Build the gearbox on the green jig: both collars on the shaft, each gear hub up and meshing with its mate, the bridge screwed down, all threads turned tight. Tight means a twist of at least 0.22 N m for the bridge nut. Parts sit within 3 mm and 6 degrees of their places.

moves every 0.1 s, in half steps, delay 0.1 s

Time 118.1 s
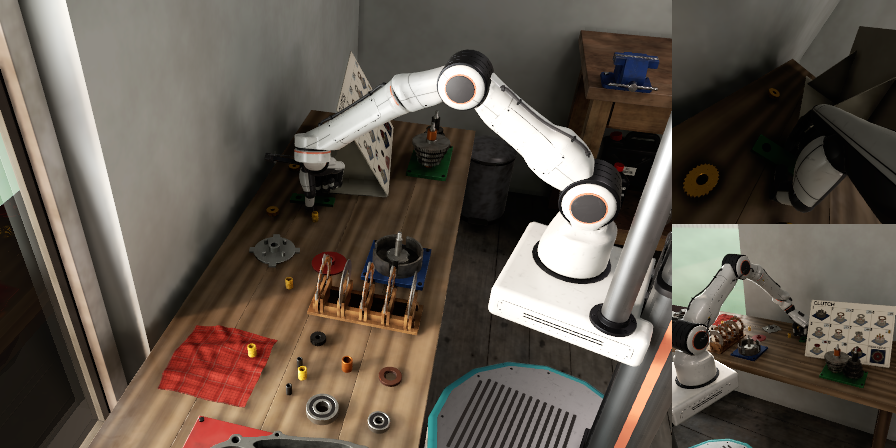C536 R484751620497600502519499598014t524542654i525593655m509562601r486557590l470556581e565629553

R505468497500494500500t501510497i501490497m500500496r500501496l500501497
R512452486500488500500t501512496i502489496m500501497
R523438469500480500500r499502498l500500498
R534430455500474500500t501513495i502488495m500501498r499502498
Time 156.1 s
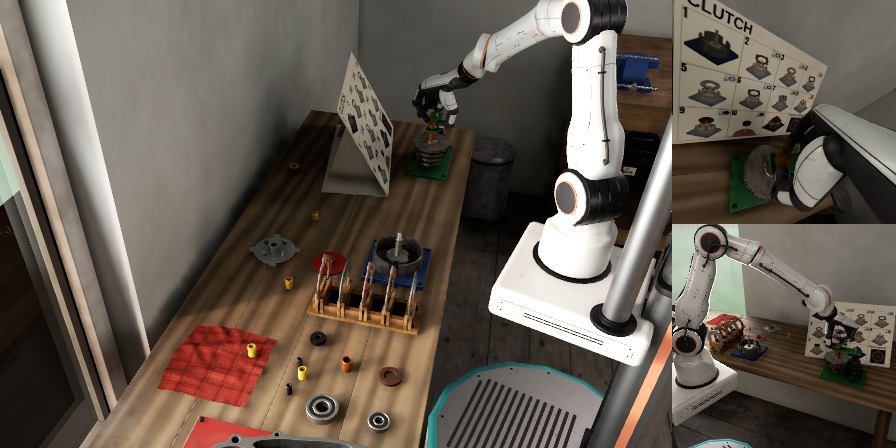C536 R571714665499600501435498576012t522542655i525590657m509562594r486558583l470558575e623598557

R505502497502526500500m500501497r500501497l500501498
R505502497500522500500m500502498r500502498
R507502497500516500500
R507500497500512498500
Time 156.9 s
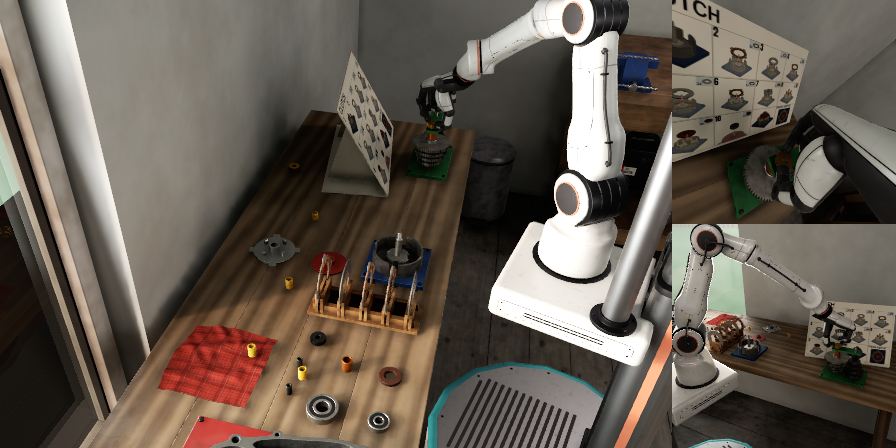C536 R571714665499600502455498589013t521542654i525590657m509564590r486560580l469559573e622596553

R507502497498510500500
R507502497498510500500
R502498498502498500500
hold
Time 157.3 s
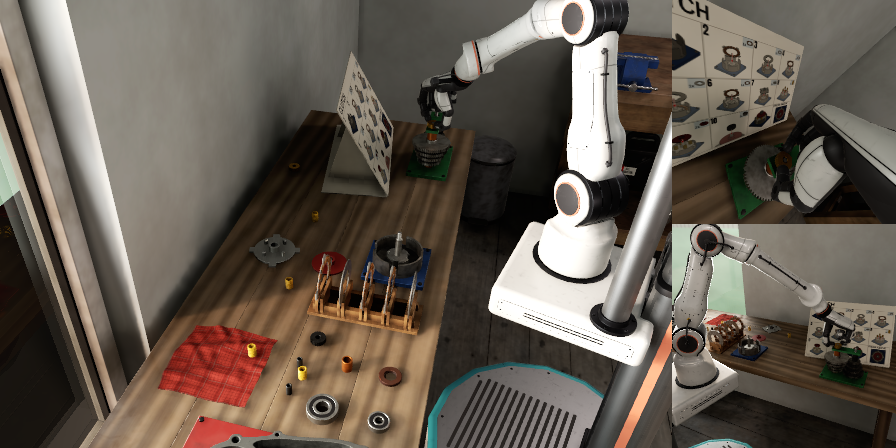C536 R571714665499600502461498592013t521542654i525590657m509564590r485561579l469559573e622596553

hold
hold
hold
R505500497498510502500
R509502497498518502500
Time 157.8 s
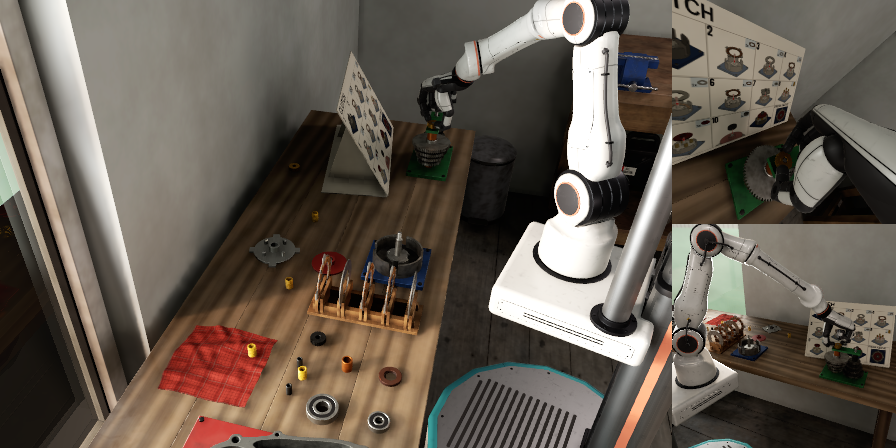C536 R571714665499600502458498591013t522542655i525590657m509564590r485561579l469559573e622596553

R509502495498520500500
R509502495500520500500t508518493i503481490
R509502495500514500500
hold
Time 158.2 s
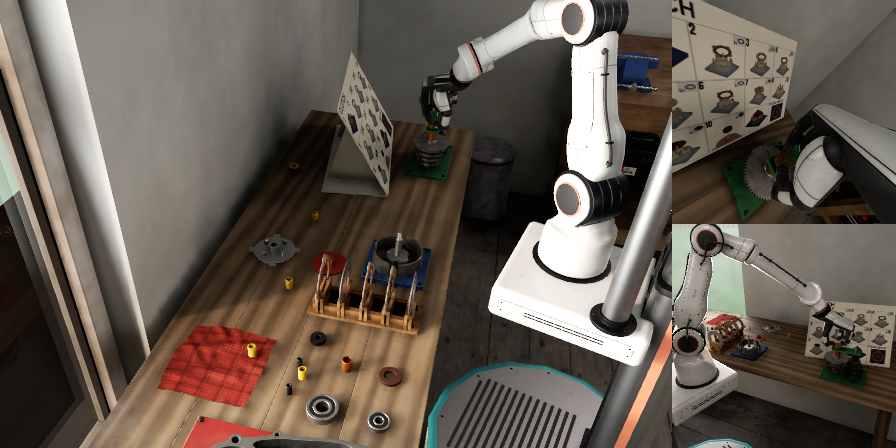C536 R571714665499600502469498595013t522542654i525590657m509564590r485561579l469559573e622596552

hold
R507504495t506513495i503485493
Rt502505499i501495498
Rt500499500i500501500
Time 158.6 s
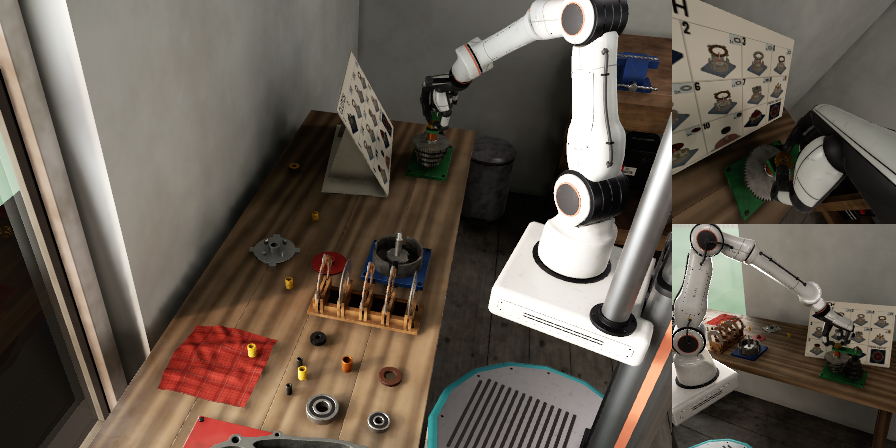C536 R571714665499600502471498596013t523542654i525590657m509564590r485561579l469559573e621596552

R507502495t499498500
Rt499497500i499502500
R504496499t499497500i499502500
R502482498t500494500i499506499m500499502r500499502l500499502
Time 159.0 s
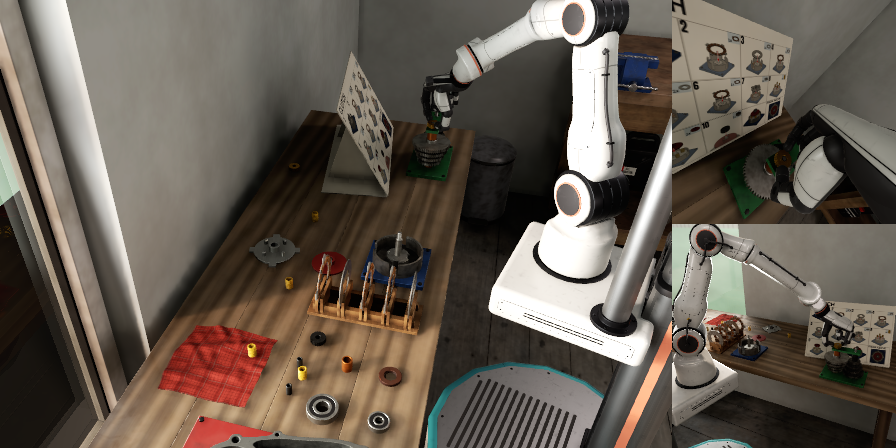C536 R572714665499600501472498596016t522540654i525593657m509564590r485561579l469559573e622596552

R500466498t501493500i499508499m500499508r501496504l500500504
R490446500500504500500t501495500i499506499m500499508r500498508l501497507
R476434500500506500500t501498500i500502500m500500509r500499506l501499504
R453434502500506500500i500499500m500500508r500500504l501497505
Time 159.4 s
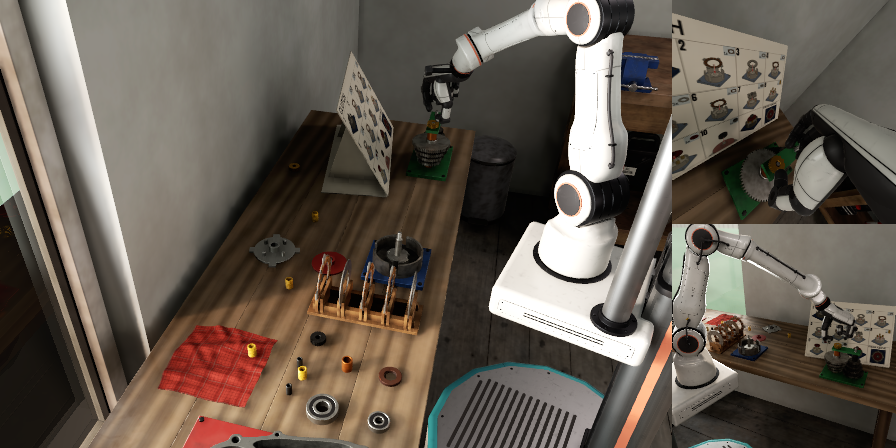C536 R570706665499600502474498596026t522534654i523601656m509562597r486557586l469557578e623595549

R436438506500508500500r500500503l501498504
R426446508500510500500m500500504r500500503l501498504
R424450508500510500500r500500503l501500503
R426456506500508500500r500500503
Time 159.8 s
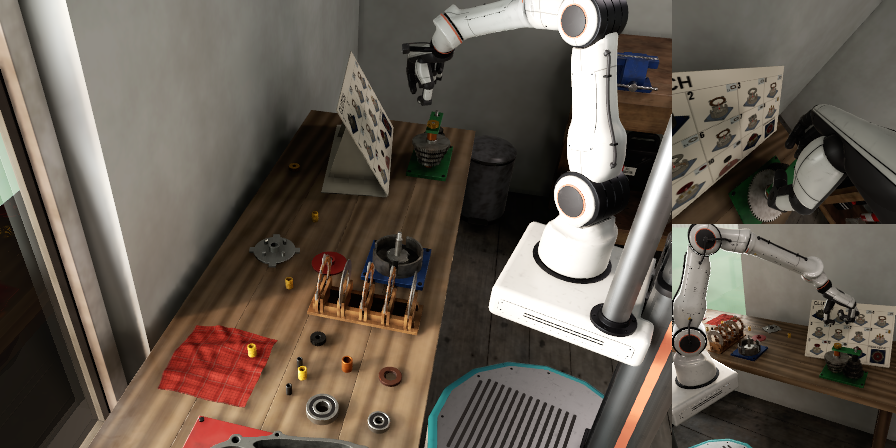C536 R556693666499600502480498598026t523533654i523599656m509562605r486557590l470555583e619595549

R432460505500506500500r500500503
R453472504500504500500
R469480503500504500500
R488492500
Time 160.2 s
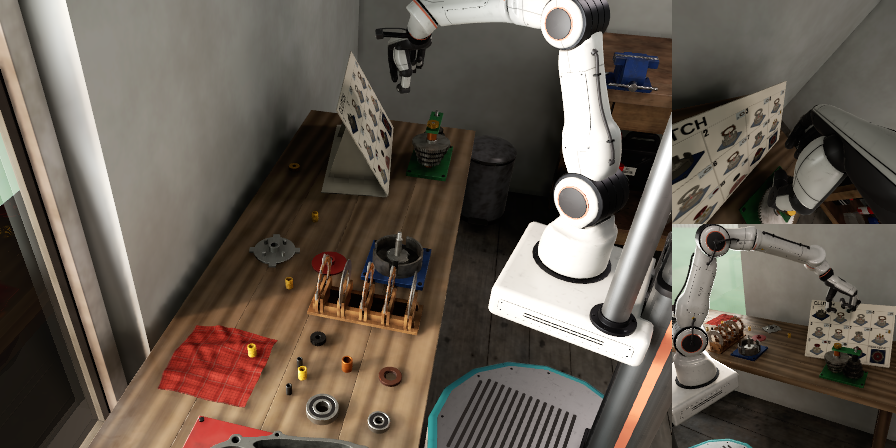C536 R543685668500600501485499599026t523533654i523599656m509562606r486557593l470555585e613598553

hold
hold
hold
hold
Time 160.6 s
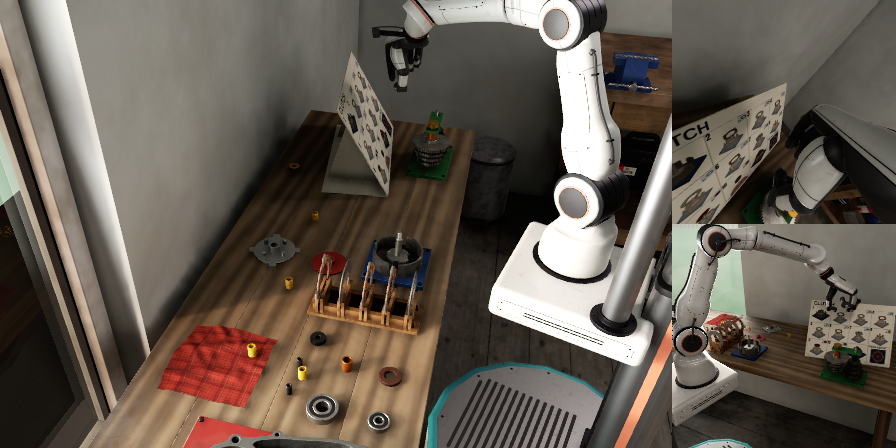C536 R542685668500600501486499599026t523533654i523599656m509562606r486557594l470555585e612598554

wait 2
R504498499
hold
R502498498
hold
B500501500
B504509500
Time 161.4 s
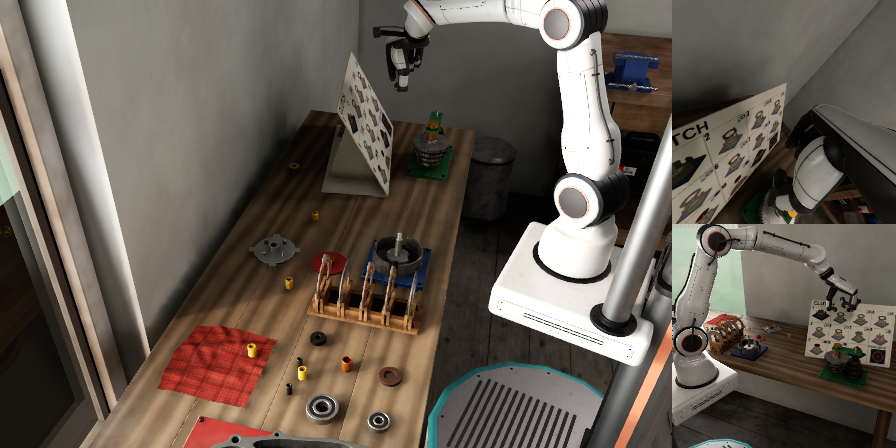C536 R542685668500600501485499599026t523533654i523599656m509562606r486557594l470555585e612598554

B509523500
B514535500
B515539500
B513533500
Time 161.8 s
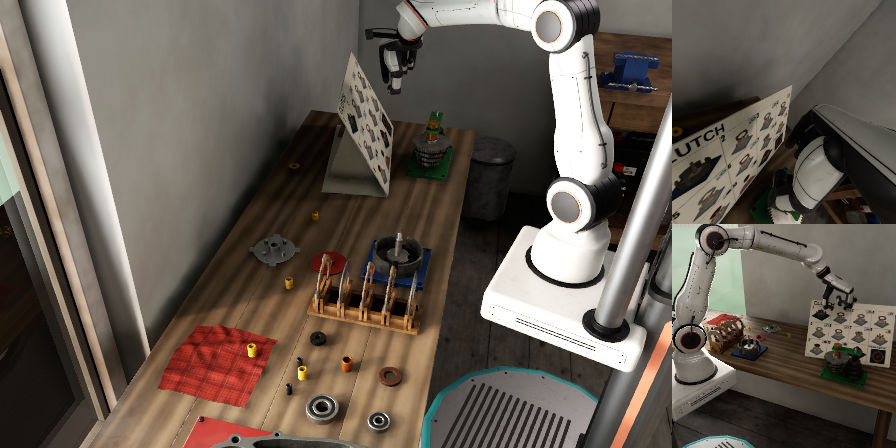C536 R535685662499600501485499599026t523533654i523599656m509562606r486557594l470555585e605598548

B508521500
hold
hold
hold
